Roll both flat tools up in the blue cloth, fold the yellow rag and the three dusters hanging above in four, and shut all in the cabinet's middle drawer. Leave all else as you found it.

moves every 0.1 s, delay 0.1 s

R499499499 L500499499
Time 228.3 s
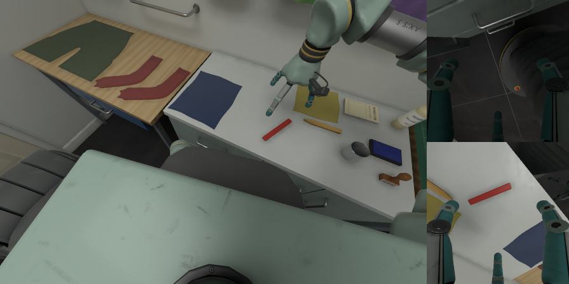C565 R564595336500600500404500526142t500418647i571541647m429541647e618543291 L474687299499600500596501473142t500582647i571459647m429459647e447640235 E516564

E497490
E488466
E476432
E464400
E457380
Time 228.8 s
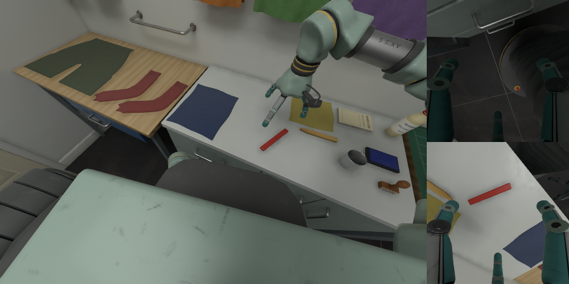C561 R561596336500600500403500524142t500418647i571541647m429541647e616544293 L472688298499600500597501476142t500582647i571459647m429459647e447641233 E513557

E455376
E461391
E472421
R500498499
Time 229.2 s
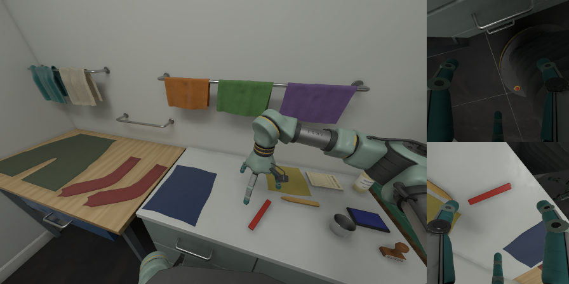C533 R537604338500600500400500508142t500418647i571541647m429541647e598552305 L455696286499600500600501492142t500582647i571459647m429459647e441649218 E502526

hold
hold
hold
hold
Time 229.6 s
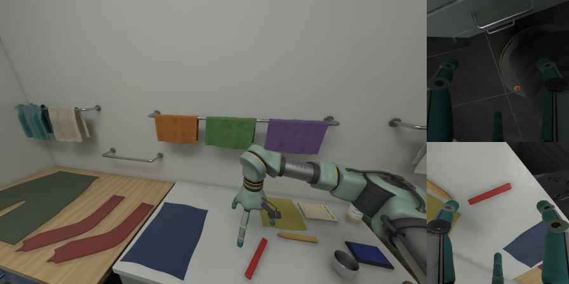C521 R529609343500600500400500501142t500418647i571541647m429541647e593557314 L451701284499600500600501499142t500582647i571459647m429459647e443654216 E500520

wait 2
E491506
E468523
E435546
E403569
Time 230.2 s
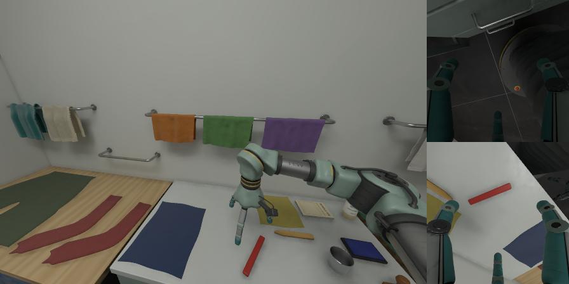C521 R527609343500600500400500499142t500418647i571541647m429541647e591557316 L450701284499600500600501501142t500582647i571459647m429459647e443654215 E496523

E384583
E382585
E399572
E432548
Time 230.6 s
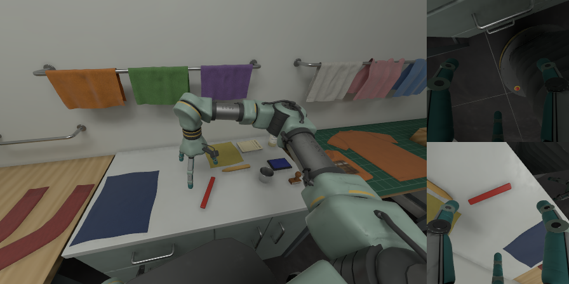C536 R482601349500600500408500462142t500418647i571541647m429541647e552549347 L433693265500600499592501538142t500582647i571459647m429459647e452646198 E470541

hold
hold
hold
hold
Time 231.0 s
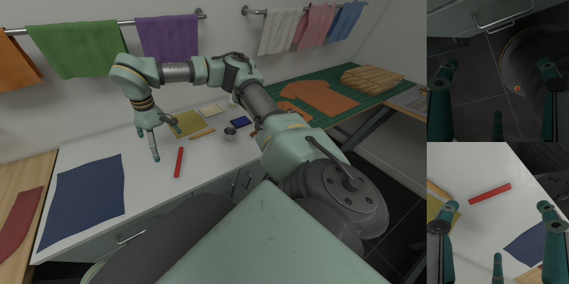C548 R450598340500600500423500437142t500418647i571541647m429541647e518546358 L428690245500600499577501563142t500582647i571459647m429459647e465643187 E460548

hold
hold
L500499499
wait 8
R501499499t500502500i498499500m502499500 L498499498500501500500t500497500i498501500m502501500
R501500500500499500500t500511500i491495500m509495500 L495498495500502500500t500489500i490506500m510506500
R502500501500498500500t500512500i490494500m510494500 L491498490500503500500t500488500i490506500m510506500
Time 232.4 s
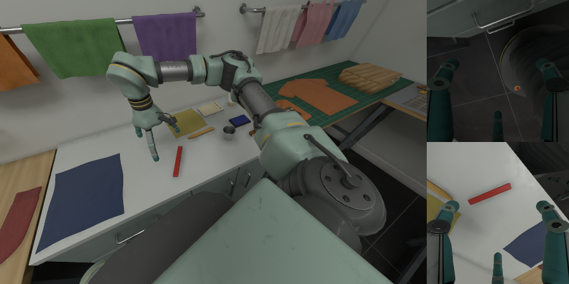C549 R449598339500600500423500436139t500422647i567539647m433539647e517546359 L427690244500600499577501563139t500577647i567461647m433461647e465643186 E460549

R503501502500497500500t500510499i491495499m509495499 L487497486501505500500t500490500i491505500m509505500
R504501504500496500500t500507499i491495499m509495499 L483497481501507500500t500493500i491505500m509505500
R505502505500495500500t500505500i490494500m510494500 L478496477500509500500t500495500i490506500m510506500
R506502506500494500500t500505500i489494500m511494500 L475494473500511500500t500495500i491505500m509505500e473495475
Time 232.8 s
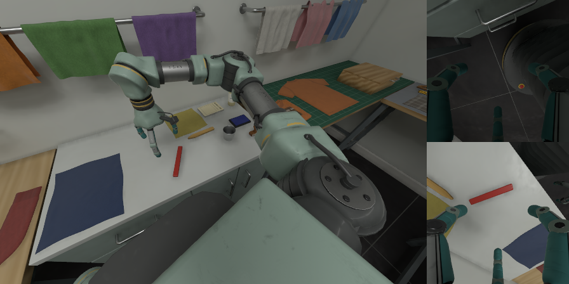C549 R450599341500600499426500433111t500435646i554531646m446531646e518546359 L422689239500600500581500558111t500565647i554469647m446469647e461642181 E460549

R506503507500494500500t500506500i489494500m511494500 L471493470500512500500t500494500i490505500m510505500
R507503508500493500500t500508500i490494500m510494500 L468491467500514500500t500493500i490506500m510506500
R507504508501492500500t500508500i490494498m510494498 L467490465501515500500t500492500i490506500m510506500
R508504509501492500500t500509500i490494494m510494494 L466489464501516500500t500492500i490506500m510506500
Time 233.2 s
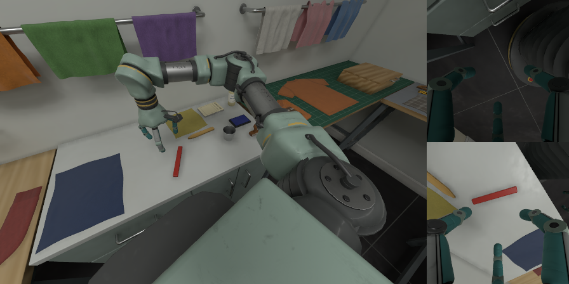C549 R452600343500600499431500428089t500442646i543525646m457525646e520546359 L414688230500600500588500547090t500558647i544475647m456474647e454640174 E460549

R508504510501491500500t500509500i490494491m510494491 L466488463501516500500t500492500i490506500m510506500
R508504510500491500500t500509500i492495491m508495491 L466486463500516500500t500492500i489506500m511506500
R508504510500491500500t500512495 L467485464500517500500t500490500i489506500m511506500
R509505510500491500500t500512491i497498495m503498495 L468484464500520500500t500488500i494504500m506504500
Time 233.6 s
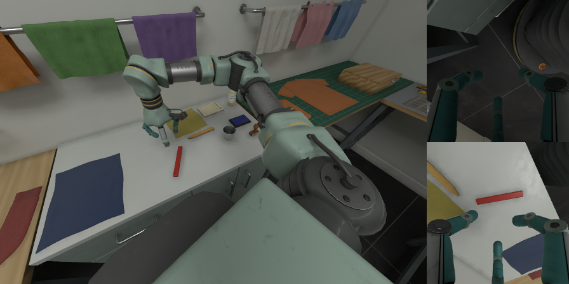C549 R455602347500600500439500421059t500456645i530517636m470517636e524546360 L401683217500600500596500529061t500546647i530483647m470482647e441633160 E460549

R509505511500491500500t500511489i498499497m502499497 L469482464500522501500t500488500i495503500m505503500
R509505511500491500500t500508494i497498498m503498498 L471480464500524501500t500487500i497502500m503502500e476474469
R509504511500490500500t500508500i490494495m510494495 L472478464500525501500t500497499i494503498m506503498e478473471
R509504511500490500500t500499502i500500499m500500499 L473476464500526500500t500490496i485509494m515509494e480473472
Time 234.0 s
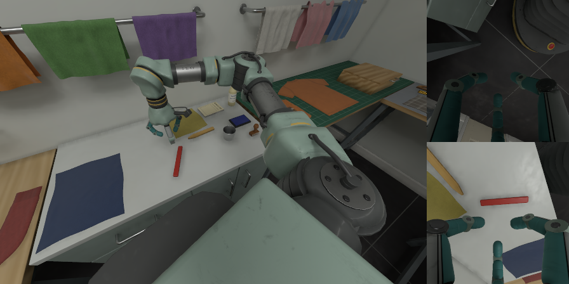C549 R457604351500600500448500415043t500469636i525514632m475514632e527547361 L391678206500600500600500503043t500532647i524486647m476486647e433625149 E460549

R509504511500491500500t500499497i503502501m497502501 L473474465500526500500t500497499i497502499m503502499e480472474
R509505510500491500500t500499495i505503502m495503502 L474472466500526500500t500490498i493504497m507504497
R509505510500491500500t500500496 L475471467500526501500t500500502i508496503m492496503
R509505510500491501500 L476470469500526501500
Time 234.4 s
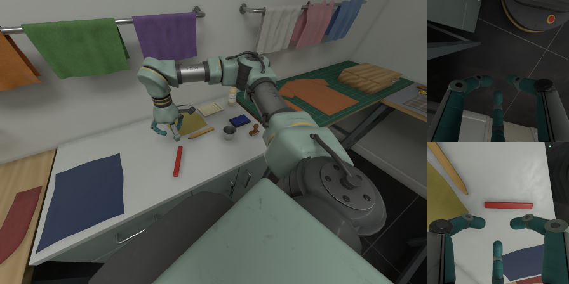C549 R460605354501600500457500410047t500468633i527516633m473516633e530547361 L383669194500600500597500474027t500525645i517490644m483490644e427615140 E460549

R509505511500491501500 L478470472500526501500e486474483
R509505511500491500500 L479469475500526500500i503498501m497498501e486476486
R509505511500490500500 L481469478500526500500e486478489
R509505511500490500500 L482470483500526500500e485479491
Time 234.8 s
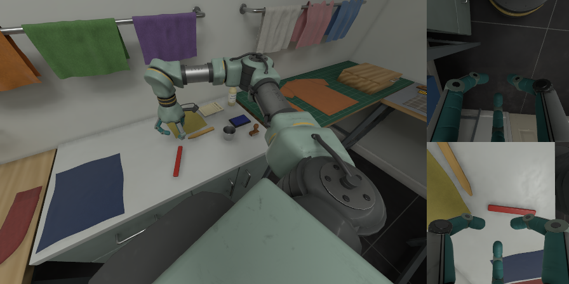C549 R462608358500600500467500406048t500468632i528516633m472516633e533548362 L375660186500600501585500448039t500527647i524486647m476486647e424607135 E460549

R509504511500491500500 L484470486500526501500e485480492
R510504511501491500500 L485470489500526501500e484480494
R510505511501491500500 L486470491499526501500e483480495
R510505511500491500500 L486469493499526500500e482480496
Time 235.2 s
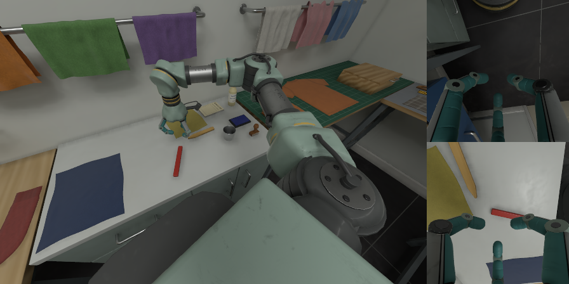C549 R465609361500600500477500403048t500468632i528516633m472516633e536548362 L370651182500600501566501425039t500527647i524486647m476486647e419601132 E460549

R509505511500491500500 L487468493500526500500
R509505511500491500500 L487467494500526500500
R509504510500490500500 L488467494500526500500
R509504510500490500500 L488467494500526501500
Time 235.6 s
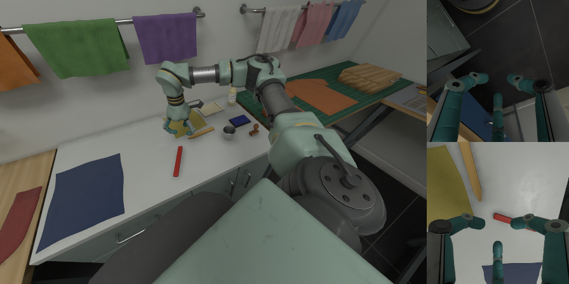C549 R468611365500600500487500401048t500468632i528516633m472516633e538548362 L365641180500600500542500409039t500527647i524486647m476486647e414594131 E460549

R509505511500491500500 L489466495500526501500
R509505511500491501500 L489467496500526501500e485482500
R510505511500491501500 L490467497500526500500e484483501
R510505511500491500500 L491468497500526500500
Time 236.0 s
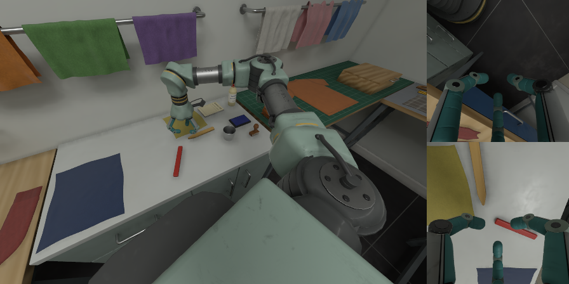C549 R470613369500600500498500400048t500468632i528516633m472516633e540549362 L361631178500600501514501401039t500527647i524486647m476486647e410588130 E460549

R509505511500491500500 L493468498500526500500
R509504511500491500500 L494469498499526500500
R509504511500490500500 L495471499499526500500
R510505511501491500500 L496473500500525501500
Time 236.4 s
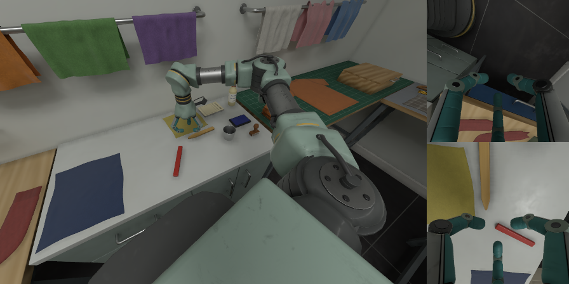C549 R473615372500600500508500400048t500468632i528516633m472516633e542549362 L359621177500600500485500401039t500527647i524486647m476486647e406582130 E460549

R509505511501491500500 L497474502500526501500e490481500
R509505511500491500500 L498475503500526500500
R509505511500490500500 L498476504500526500500
R510505511500491500500 L498477506500526500500
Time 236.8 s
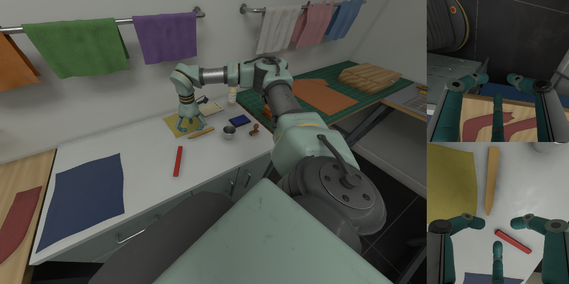C549 R475617376500600500518500402048t500468632i528516633m472516633e544549362 L357613178500600500457500410039t500527647i524486647m476486647e403577130 E460549

R510505511500491500500 L497478508500525500500e487483505
R509504510500491501500 L497479510500526500500e486482506
R509504510500491501500 L496479512500525500500
R509505511500491500500 L495480514500525501500
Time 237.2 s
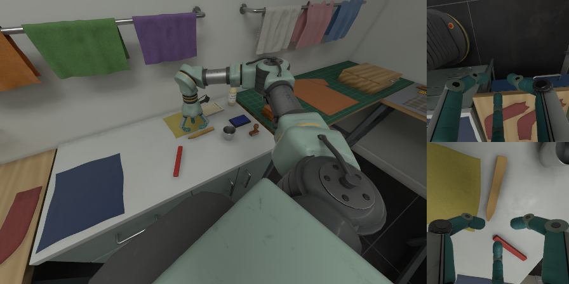C549 R478619379500600500529500404048t500468632i528516633m472516633e546550362 L356607181500600500433500426039t500527647i524486647m476486647e399572132 E460549

R509505511500491500500 L495481515500525501500
R508504510500491500500 L495482516500525501500
R508504510500491500500 L495483516500524500500
R508503509501492500500 L495484517500522500500
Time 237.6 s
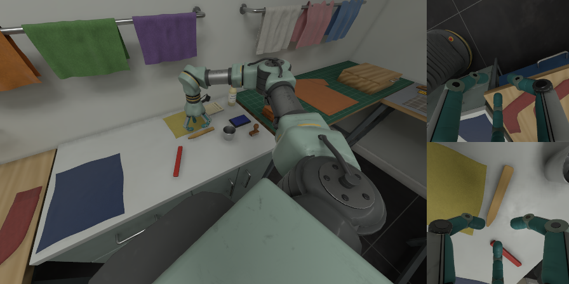C549 R480621383500600500537500407048t500468632i528516633m472516633e547551362 L354602186500600500417500445039t500527647i524486647m476486647e395569134 E460549

R508504509501492500500 L495486516500521500500
R508503508500493500500 L496487516500519500500e487483510
R507503507500494500500 L497488515500518500500
R506502506500495500500 L497490514501515500500
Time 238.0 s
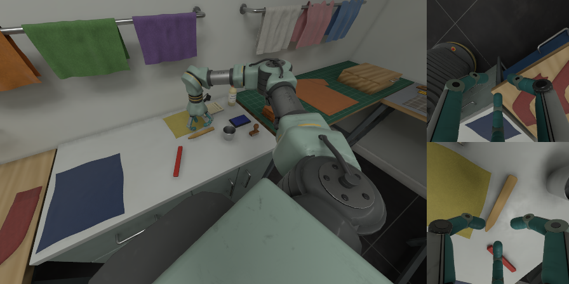C549 R483622386500600500546500411048t500468632i528516633m472516633e548551361 L352597192500600500405500468039t500527647i524486647m476486647e390563138 E460549

R505502505500495500500 L498491512501514501500
R505501505500496501500 L498493510501512501500
R504501504500496501500 L499494508500510501500
L500495506500507500500
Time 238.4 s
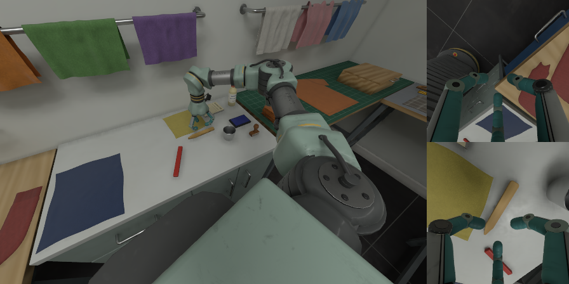C549 R485624386500600500550500413048t500468632i528516633m472516633e550552359 L351596194500600500402500482039t500527647i524486647m476486647e389561138 E460549

R502500501500498500500 L501496504500505500500
R502500501 L501497502
hold
hold
